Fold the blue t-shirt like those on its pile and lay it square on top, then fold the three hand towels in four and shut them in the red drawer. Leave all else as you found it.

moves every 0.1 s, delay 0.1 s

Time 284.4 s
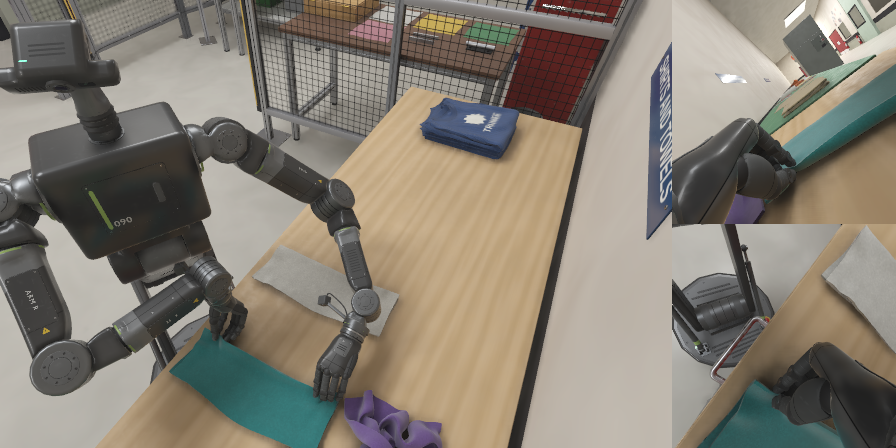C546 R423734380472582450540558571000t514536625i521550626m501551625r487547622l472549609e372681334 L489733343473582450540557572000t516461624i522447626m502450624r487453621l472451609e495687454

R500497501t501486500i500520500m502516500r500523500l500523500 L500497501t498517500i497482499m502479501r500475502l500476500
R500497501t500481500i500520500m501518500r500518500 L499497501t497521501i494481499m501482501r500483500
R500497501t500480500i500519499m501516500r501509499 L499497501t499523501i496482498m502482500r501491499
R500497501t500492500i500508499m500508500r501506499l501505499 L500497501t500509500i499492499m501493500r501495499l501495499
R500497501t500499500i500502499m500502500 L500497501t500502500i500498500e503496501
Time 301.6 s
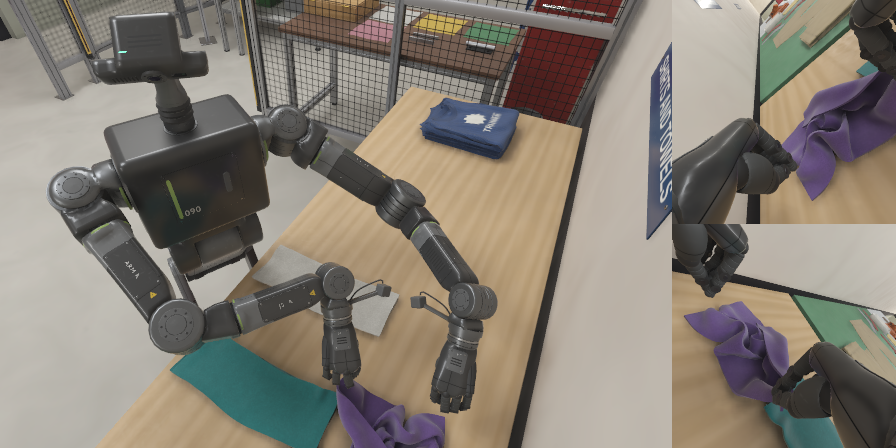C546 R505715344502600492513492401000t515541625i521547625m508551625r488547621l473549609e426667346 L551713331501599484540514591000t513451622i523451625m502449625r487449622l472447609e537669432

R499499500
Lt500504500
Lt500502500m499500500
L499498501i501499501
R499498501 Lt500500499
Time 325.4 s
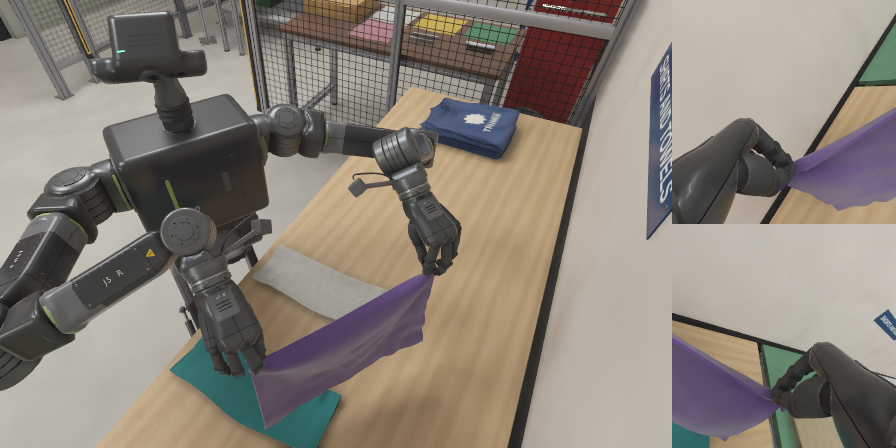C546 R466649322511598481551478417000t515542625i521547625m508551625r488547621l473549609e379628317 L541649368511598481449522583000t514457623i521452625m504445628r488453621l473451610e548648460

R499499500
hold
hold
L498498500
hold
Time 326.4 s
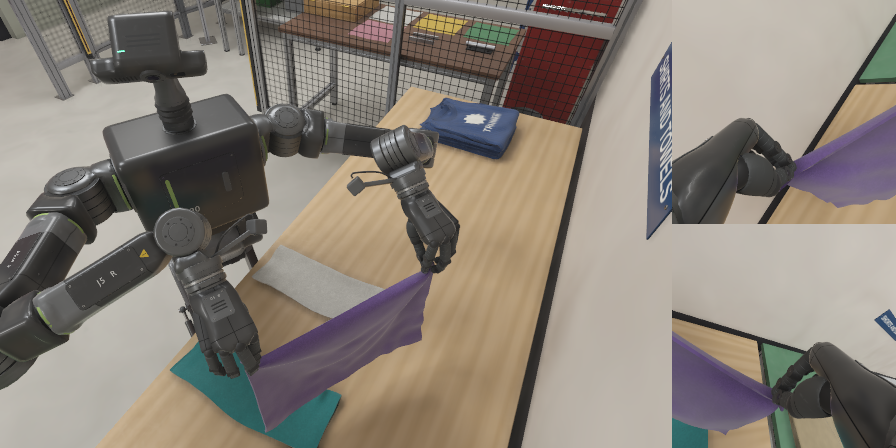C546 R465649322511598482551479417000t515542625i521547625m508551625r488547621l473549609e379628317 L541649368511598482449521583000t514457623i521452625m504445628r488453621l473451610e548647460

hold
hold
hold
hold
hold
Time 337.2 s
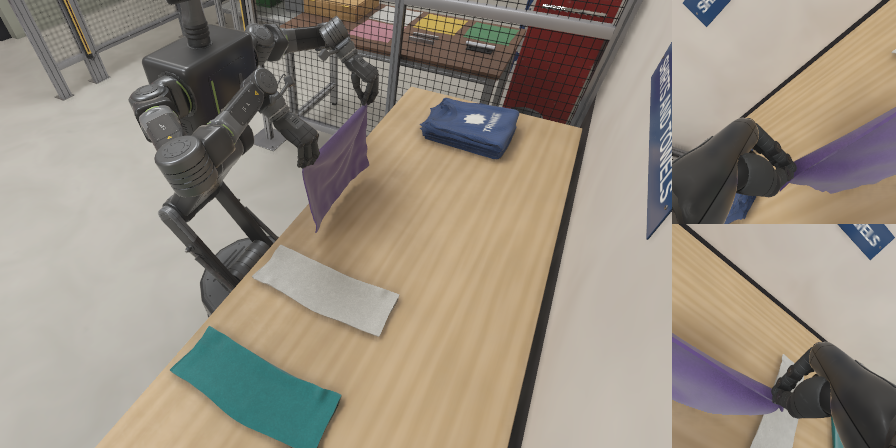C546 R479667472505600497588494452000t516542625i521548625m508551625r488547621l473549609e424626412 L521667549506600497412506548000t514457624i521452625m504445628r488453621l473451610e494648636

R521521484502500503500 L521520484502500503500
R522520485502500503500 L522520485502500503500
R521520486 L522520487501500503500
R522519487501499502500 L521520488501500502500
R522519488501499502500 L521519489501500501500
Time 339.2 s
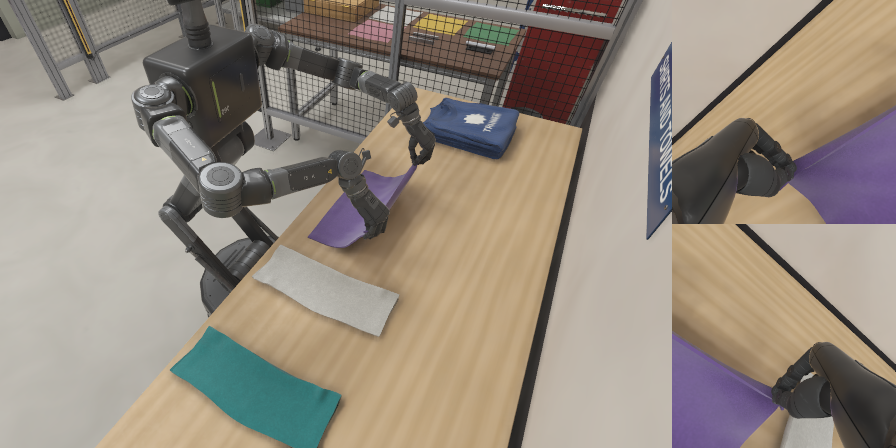C546 R524707446489599505587513452000t516542625i521548625m508551625r488547621l473549609e435648421 L566707523489599506413488548000t514457624i521453625m504445628r488453621l473451610e508666598

R516509490 L516509490
R514509492500500500500 L514509492501500500500
R508505495500500500500 L508505496
hold
hold
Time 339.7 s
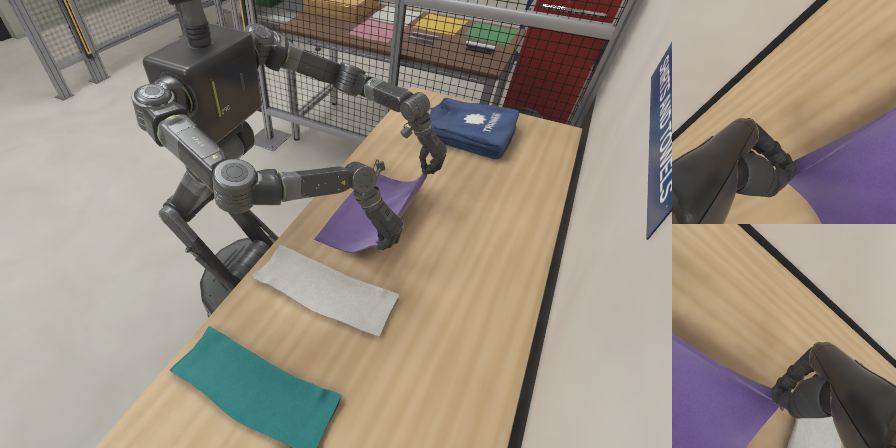C546 R532713441488599507587514453000t516542625i521548625m508551625r488547621l473549609e440649426 L574713519487599507413485548000t514457624i521453625m504445628r488453621l473451610e509666588

hold
hold
R499499499
L500499500
R500499500
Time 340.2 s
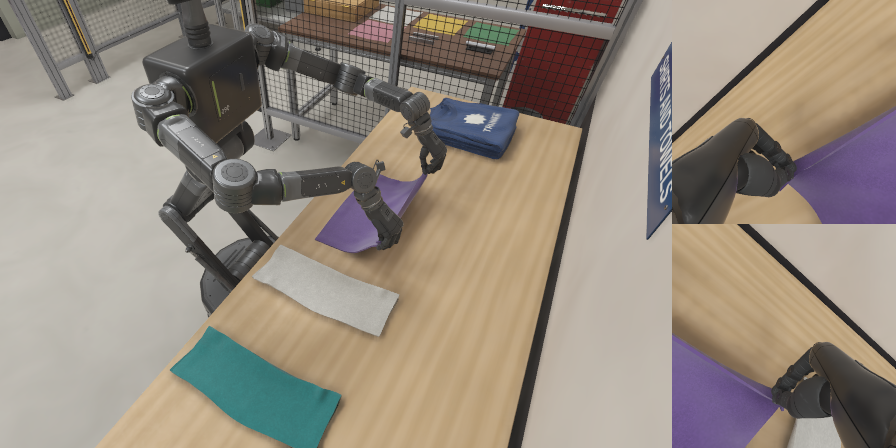C546 R532713441488599507587514453000t516542625i521548625m508551625r488547621l473549609e440649426 L574713519488599507413486548000t514457624i521453625m504445628r488453621l473451610e509666589

L500498500
hold
hold
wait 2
R491497503499500498500 L491497504499500498500
R484494507498500496500 L484494508498500496500
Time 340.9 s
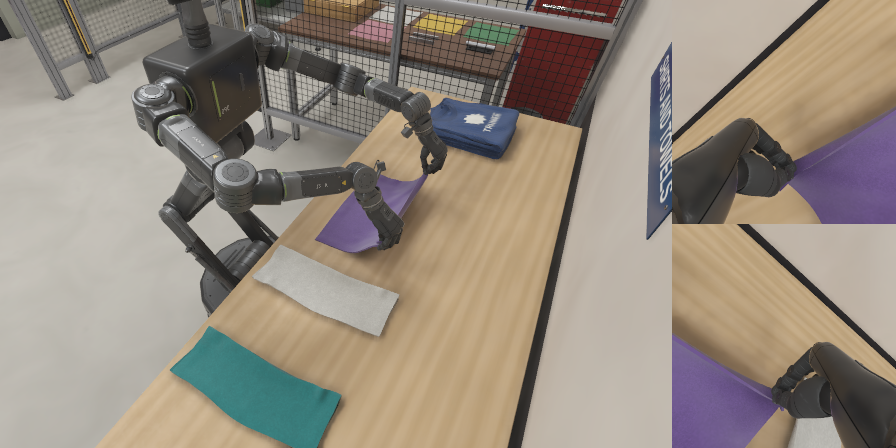C546 R532713441488599507587514453000t516542625i521548625m508551625r488547621l473549609e441650426 L574713519488599507413486548000t514457624i521453625m504445628r488453621l473451610e509666588

R479493510498500496500 L480494511497499495500
R477494511498500495500 L478494512497499495500
R476496512497500495500 L477496512497500495500
R476498512497500495500e486500489 L477497512497500495500
R476500513497500494500e487500490 L476499513497500495500
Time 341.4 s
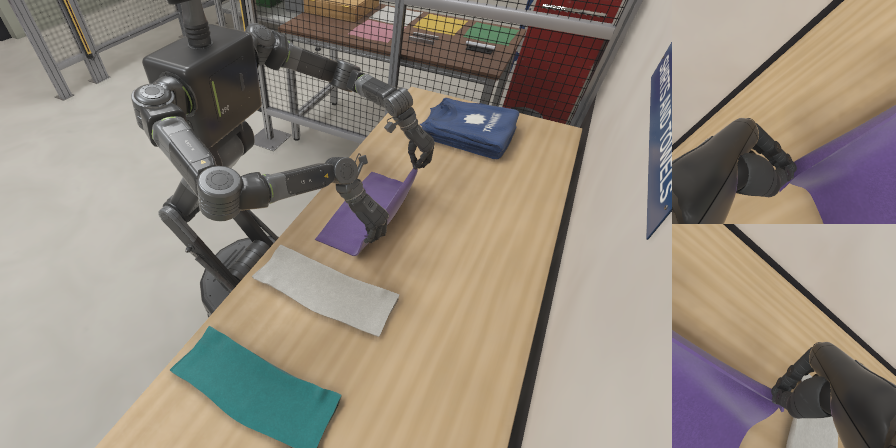C546 R522710446497600502588504452000t516542625i521548625m508551625r488547621l473549609e432650419 L565710524497600502412496547000t514457624i521453625m504445628r488453621l473451610e505669603

R474500513496500494500 L474500514496500494500
R473502513496499493500 L473502514496500493500
R473503513496499493500 L473503514496500493500
R474505513496500493500 L474505513496500493500
R475506513496500493500 L476506513497500493500
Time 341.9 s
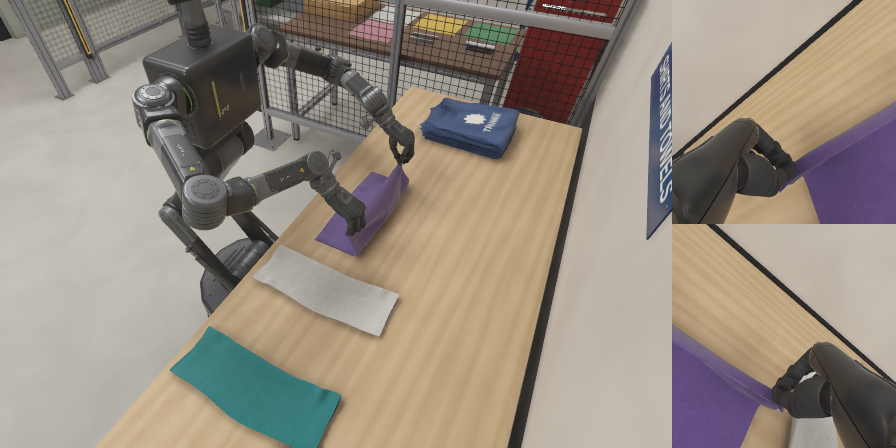C546 R509711453509599495588489453000t516542625i521548625m508551625r488547621l473549609e425652414 L552711531509599495412511547000t514457624i521453625m504445628r488453621l473451610e497671619

R477508512497500494500e491510498 L478508512497500494500
R479510511498500495500e493509499 L479510511497500495500
R481512510498500496500 L481512510498500496500
R482515509498500497500 L482514509498500496500
R485516508498500497500 L484515507498500496500
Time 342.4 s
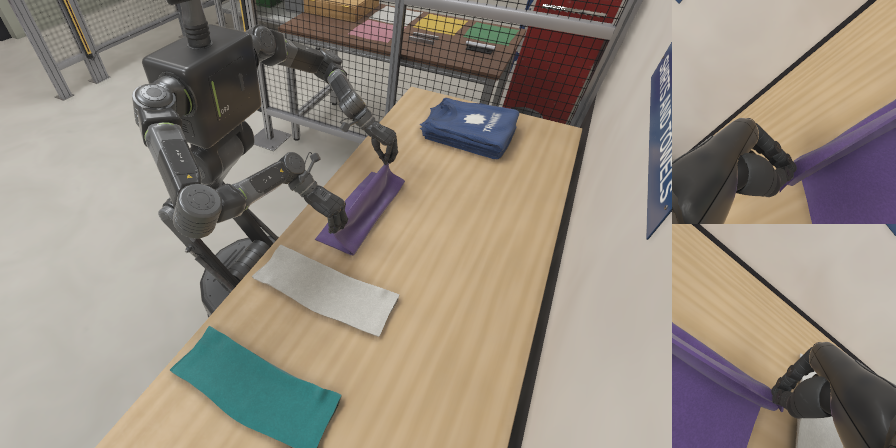C546 R498716459520597490586478453000t516542625i521548625m508551625r488547621l473549609e420658414 L541716537520597489414523546000t514457624i521453625m504444628r488453621l473451610e488672630

R487515506498500497500 L486514507498500497500
R492508504 L492508504
R496503501499500499500
hold
hold
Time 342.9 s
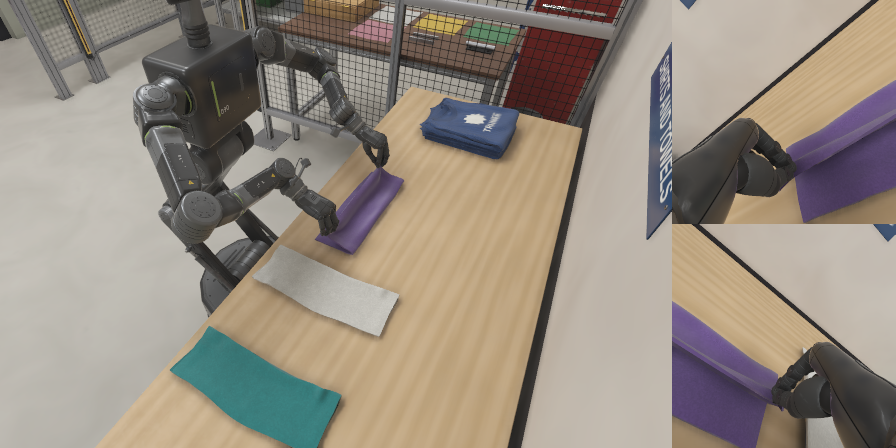C546 R493722462524596487584472454000t516542625i521548625m508551625r488547621l473549609e418664415 L536722540524596486415528546000t514457624i521452625m504444628r488453621l473451610e483674634

hold
R496501502501500502500 L498501501501500501500
R494502504502500504500 L496503503503500503500
R492504505503500505500 L496505503504500505500e505494500
R493506505503500505500 L496505503503500505500e505495499
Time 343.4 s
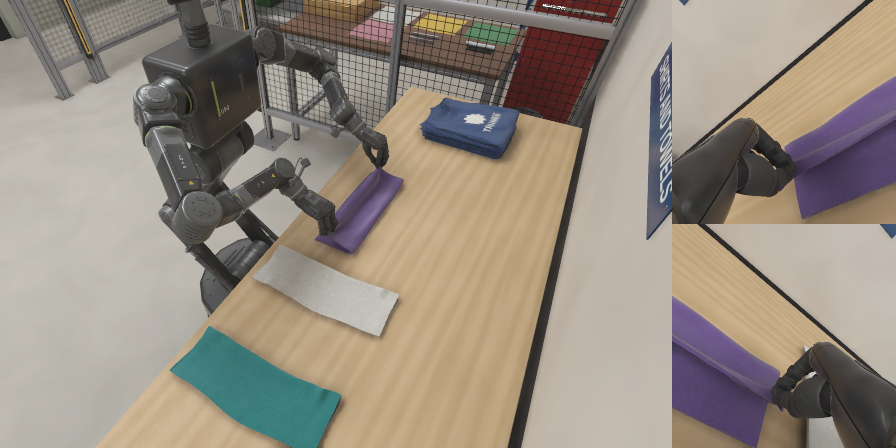C546 R492723463521597488585476453000t516542625i521548625m508551625r488547621l473549609e418664415 L535723540522597488415525546000t514457624i521452625m504444628r488453621l473451610e483673634

R494507504503500506500 L497506502503500506500
R495508504504499506500e503498501 L497508502504500506500
R497508502504500506500 L499508501504500506500
R498509500504500506500 L500509500504500506500
R500510499503500506500 L501510499503500506500
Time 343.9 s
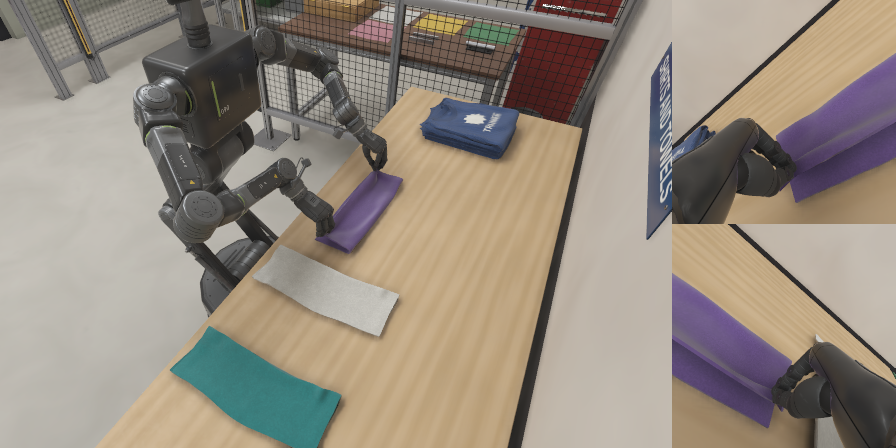C546 R489727465511599494587488452000t516542625i521548625m508551625r488547621l473549609e419664415 L533727542511599494413512547000t514457624i521453625m504444628r488453621l473451610e486672632

R501511498503500506500 L501511498503500506500
R502511499503500505500 L502510498503500505500
R502509498502500504500 L502508498503500504500
R500506499501500503500 L500505499
L499502500
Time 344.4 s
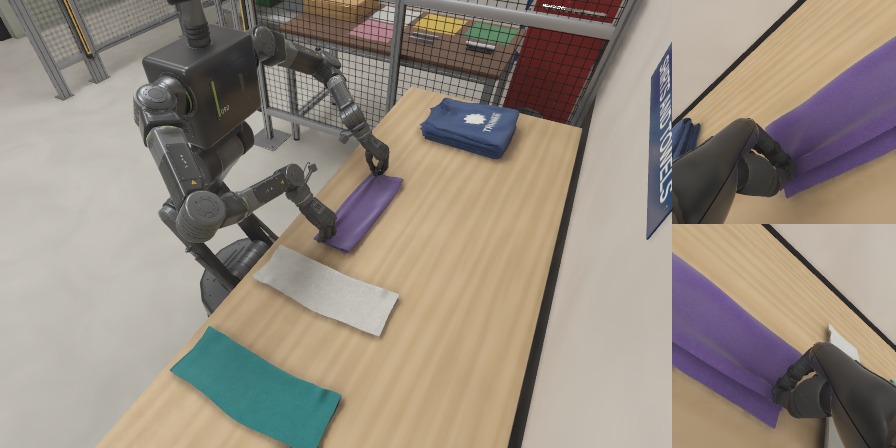C546 R490733465501600500588499452000t516542625i521548625m508551625r488547621l473549609e420665416 L534733541501600500412501548000t514457624i521453625m504444628r488453621l473451610e488674628

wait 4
R499501499 L499501500
hold
hold
L499501500
L499500500
R499501499
hold
hold
hold
R499501500t505539477i497480490m497489494r500501500l499502501 L499501500t507464478i497520489m501517490r500498500l499499500
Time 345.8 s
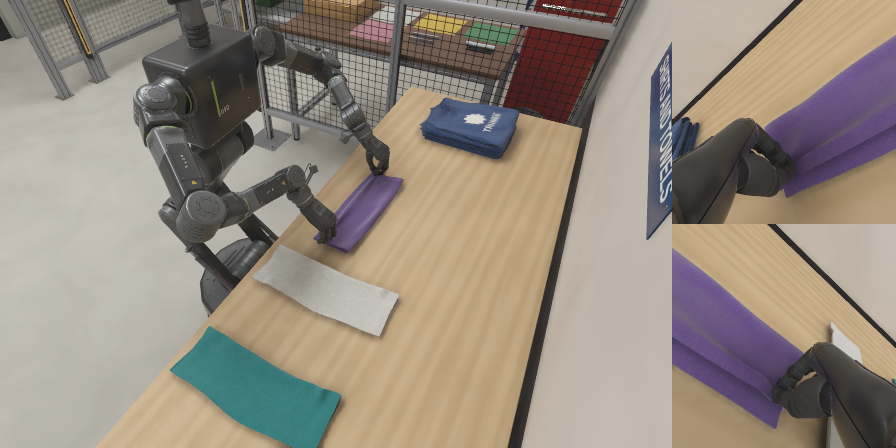C546 R490733465500600500588500452000t516542625i521548625m508551625r488547621l473549609e420665417 L534733541501600500412500548000t514457624i521453625m504444628r488453621l473451610e488674628

Rt502519490i499495496m497498497r499509501l499509501 L498501500t504483491i499504497m500505494r499491501l498492501
R498501500t500495498i500513501m497510499r500513500l499516501 Lt502507500i500487501m501490499r499484501l499484501
R497500500t500485500i501517501m498514500r500518501l500516500 L498499501t503518502i501482502m504490498r500483500l500484500
Rt499482501i500517501m498514501r500511500 L498499501t502522502i500483501m502490498l501487499
R498500500t499483501i499516500m498509501r500507500l501506499 L498499501i499482500m502493498r501493500l501494499
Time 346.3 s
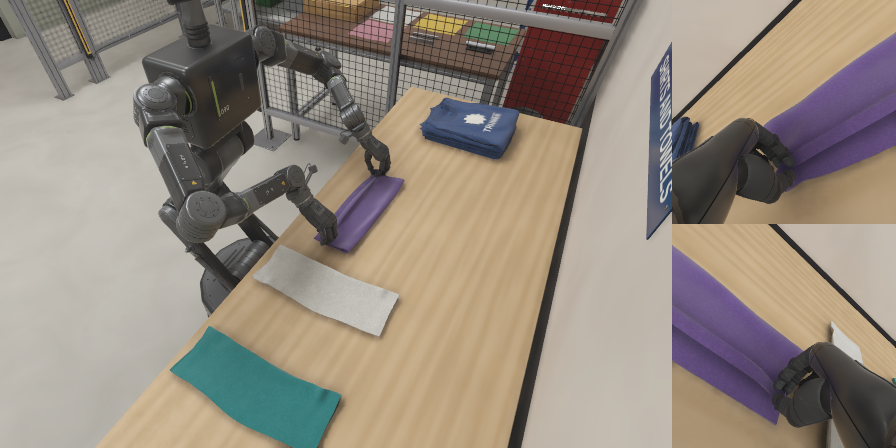C546 R489734465500600500588500452011t516535624i522559625m505563625r488563622l472565610e420665417 L533733542501600501412500548012t515466624i522442625m504434627r487437622l472435610e488674628

Rt499495500i498511499m499502500 L498500500t500505500i499485499m501497497r500497500l501496499
R498500500t500501500i498508499m500499500 L498500501i499487499m501500498
R498500500i499505500 Lt500498500i499491500m500504498l500499500
R498500500i500503501 L499500501i499492501m500506499
R498501500i500501501m501499500 L498501501i499494502m500508499
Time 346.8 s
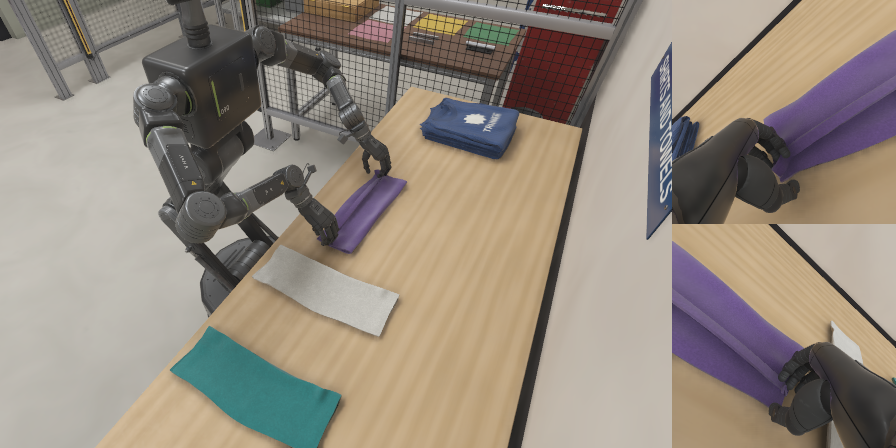C546 R488734466500600500588500452027t515527624i520571624m504567625r487567622l472569609e420665416 L533733542501600500412500548031t515474624i521430623m504425625r487432622l473430609e488674629

R498501500i500499501m501498500 Li500494503m500509499
Ri500498501 Li500495503m500510499
Ri501497501 Lm501511498
R499501500i501497501 L499501500i500495502m501511498
Ri500497500 Lm501510497
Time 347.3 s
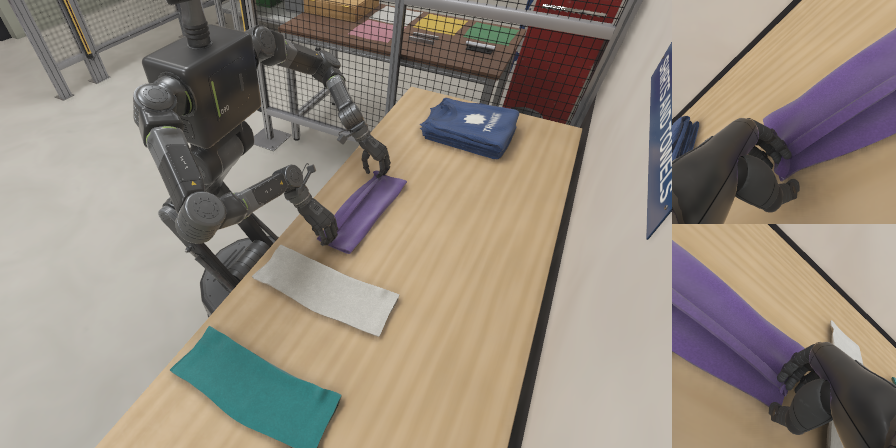C546 R488734466500600500588500452026t515527624i521570626m504566626r487567622l472569609e420666416 L532733542501600500412501548028t515474624i521432625m504429626r487432622l472430609e487674629

Ri500497500 L499501500500500501500m500510497
Ri500496500
Rm499500500 Lm501509496
hold
R499497500t500495500i500503499m500506500r500505500l500505500 L500496500t500506500i500487500m501502497r500494500l500494500
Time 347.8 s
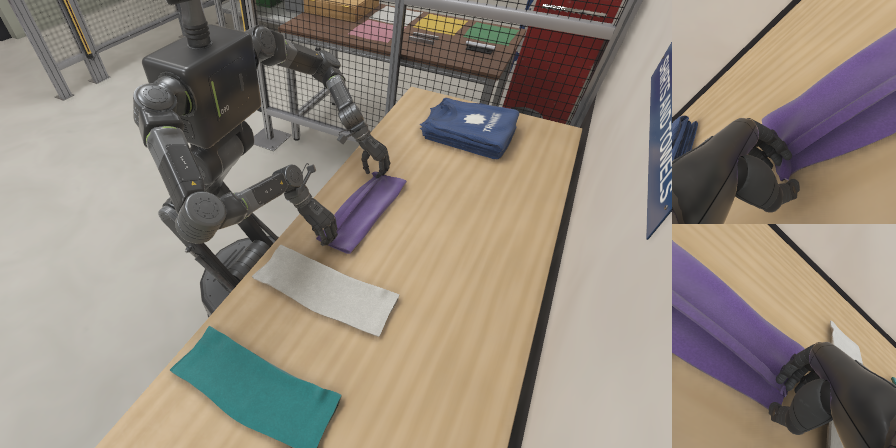C546 R488734466500600500588499452024t515527624i521567626m504566625r487567622l472569609e420666416 L532734542500600500412500548026t515474624i521433626m504433625r487432622l472430609e487674629

R500490500t500489500i499510499m500512500r500511500l500511500 L501488500t500510500i499480500m501495498r500489500l500490500
R501485499501500501500i499513499 L502484499i499479499m500493498
R503484499502499503500i499512499 L502484497501500502500i499483499m500495499
R505486500503500506500i500504500l500502500 L502486494503500506500i499493499m500495500
R509488503505500509500i501499500r500501500 L502489490505500509500i500498500
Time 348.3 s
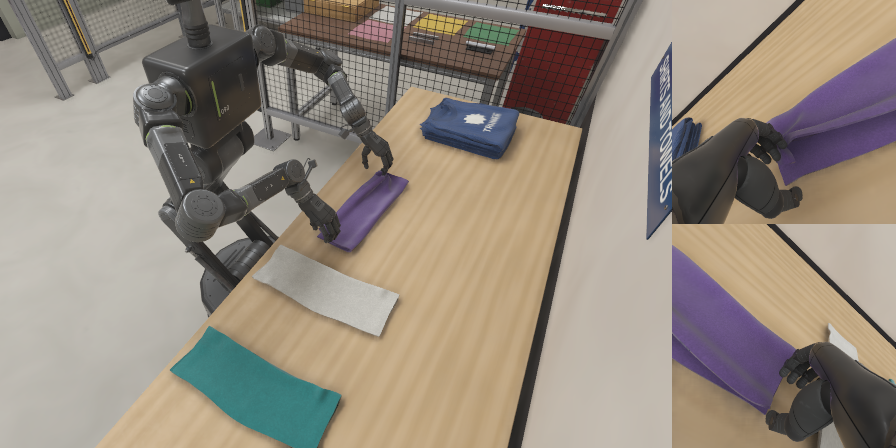C546 R489728466497600501588503452047t515517624i520580625m504577626r487578622l472579609e420663416 L533728542498600501412497548050t515484624i521412625m504425623r487422622l472420609e489672629

R513491507507500511500 L501491486506500511500i500503500m500497501
R517492510507500512500 L500493482507500512500i500505500
R518493513507500512500e525491514 L499493479507500513500i500509500m500499501
R517494513507500512500 L498495479507500513500i501509500m500500501
R516497514506500511500 L497497480506500511500
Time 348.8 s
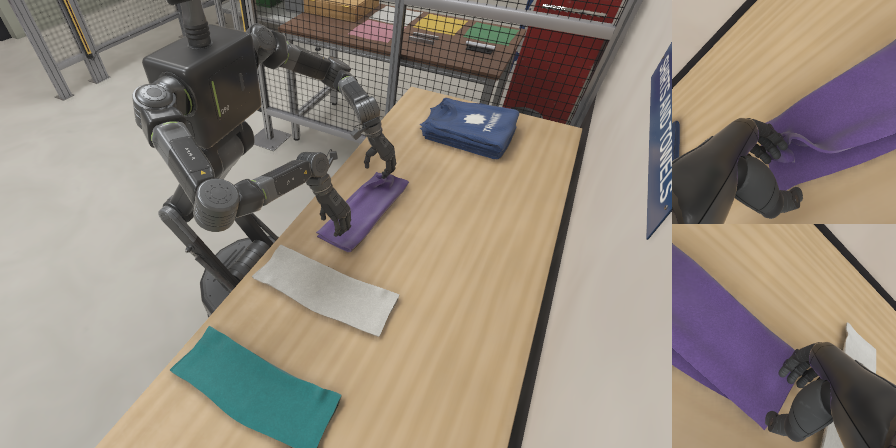C546 R496724471476596513584527454047t515516624i521578625m504578626r487578622l472580609e429659420 L533724534476596513415473546049t515484624i520417625m504422624r487421622l472420609e497674615

R514501514504500507500 L496501481504500507500i500504500
R510507512502500504500 L495506483502500504500
R508512510 L495512486
R504515509 L494515491
R498514506 L493514498
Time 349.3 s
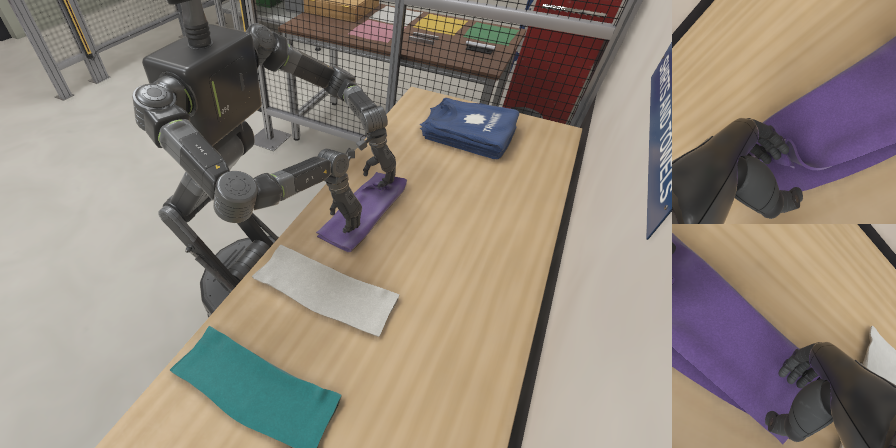C546 R503728478466592518581539456047t515516624i521578625m504578626r487578622l472580609e438660428 L531728525466592518419462544046t515484624i521423625m504422625r487421622l472420609e501677602

R494510503 L494510501500500499500
hold
Lm499498501
Lm499498502
Ri499499501
L497499503m500497502
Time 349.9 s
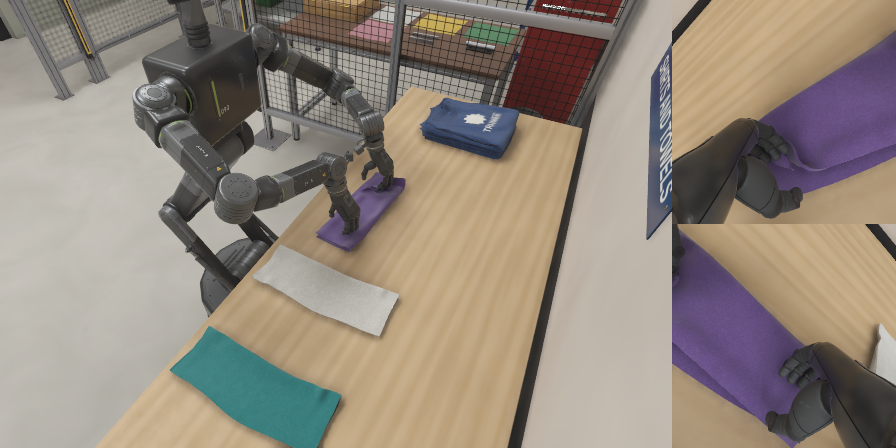C546 R501731479466592518581538456047t515516624i521578625m504577625r487578622l472580609e438662430 L530730525468593518418463544046t515484624i521423625m504424624r487422622l472420609e500678602

L496493506
L495489509501500502500m500497501
L495489511
L496491513
Ri500500499 L496494516m501500500
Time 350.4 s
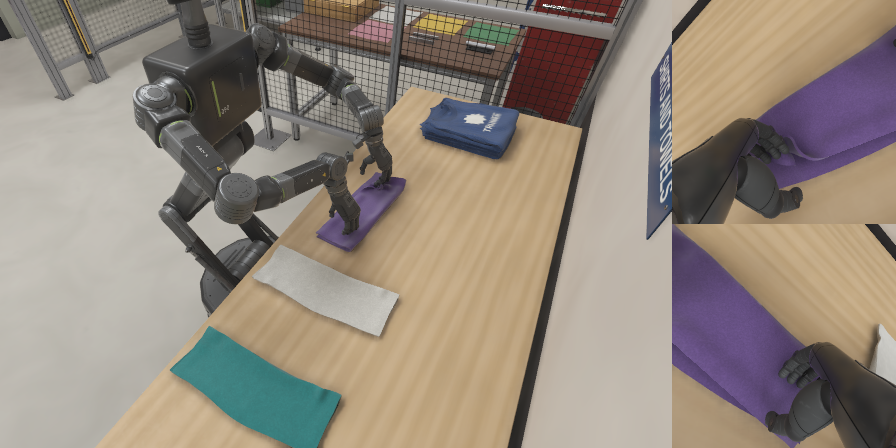C546 R502731479466592518581538456046t515516624i521577626m504577625r487578622l472580609e438662429 L528727529466592518419462544047t515484624i521423625m504421626r487422622l472420609e500677605

L495496518m500501499
L494497520
L494498521
L494500521
L494501518
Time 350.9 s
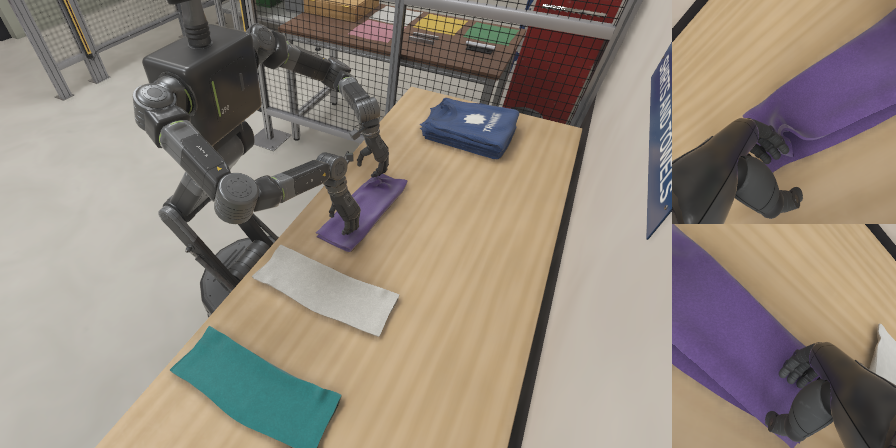C546 R501731479466592518581538456046t515516624i521577625m504577625r487578622l472580609e438662429 L526726539466592518419462544047t515484624i521423625m504422625r487422622l472420609e497674615

Ri501500500 L494505515
L494507513
L494509512e495495512
L495507509
Ri500501501
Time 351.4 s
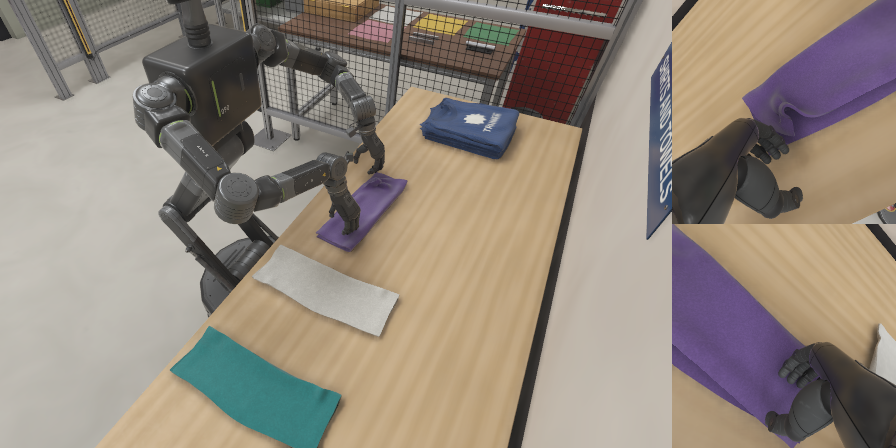C546 R501731479466592518581538456046t515516624i522577625m504577625r487578622l472580609e438662429 L523729547466592518419462544047t515484624i521423625m504422625r487422622l472420609e494672623

hold
hold
L500494498499504498500
Ri499500500 L502488497498508496500
L504487497497511495500
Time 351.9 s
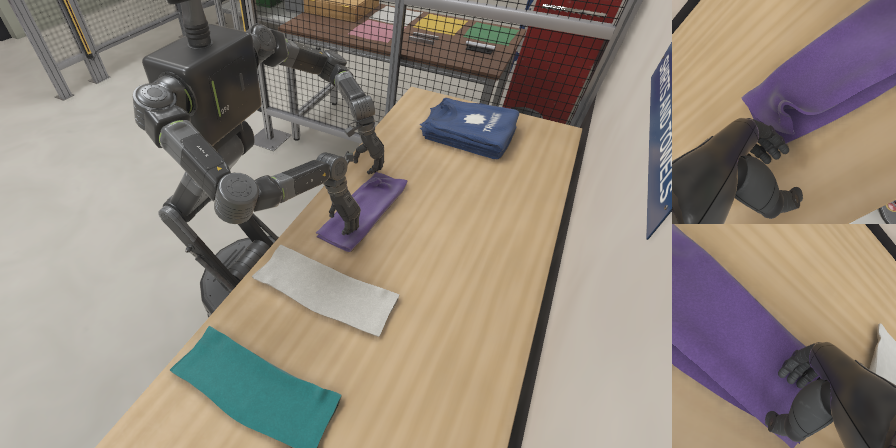C546 R501731479466592518581538456046t515516624i521578626m504577625r487578622l472580609e438662429 L523729547469593519420463548047t515484624i521423625m504422625r487422622l472420609e493671624

L504490496496512494500
L506494494496513494500
L507498492496514495500
Ri500501499 L507501491496514496500
L506504492496513496500
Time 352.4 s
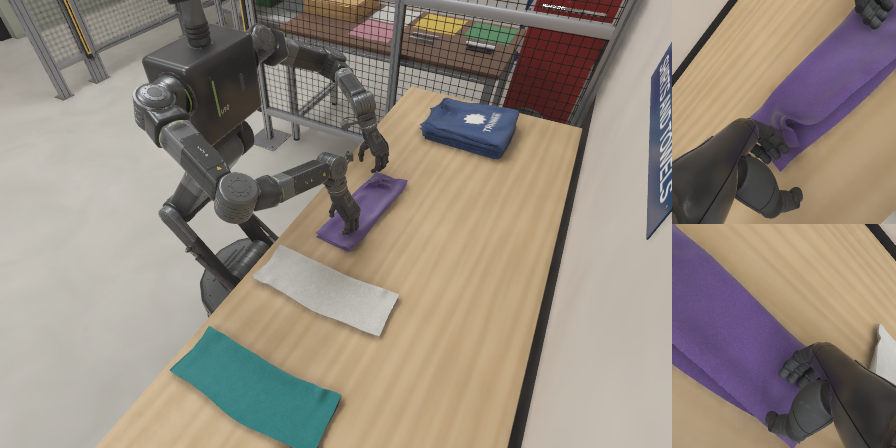C546 R501731479466592518581538456046t515516624i521578626m504577625r487578622l472580609e438662429 L528726544482597518431475568047t515484624i521423625m504422625r487422622l472420609e493669626

R499500500 L503507495497508497500
L500510498498504499500
R499500500 L499512499
R499501500i501500500 L499513500500500500500
L499509500
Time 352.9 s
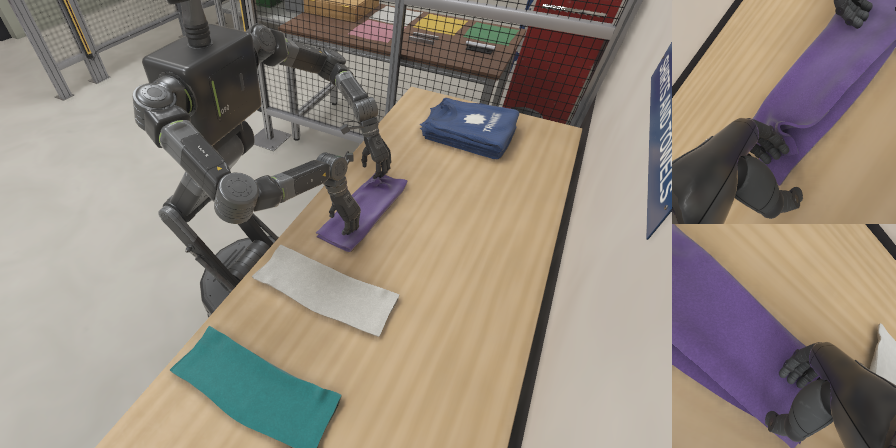C546 R502732479466592518581538456046t515516624i521578625m504577625r487578622l472580609e438662430 L529731542487598516438479576047t515484624i521423625m504422625r487422622l472420609e492671626

Ri501500501
Ri500501501
Rm501501500 Li500499501
hold
Rm500502500 Li501499501
Rm500502500 L499500499
hold
Li500498500
L499500500
hold
Lm501500501
R498501500
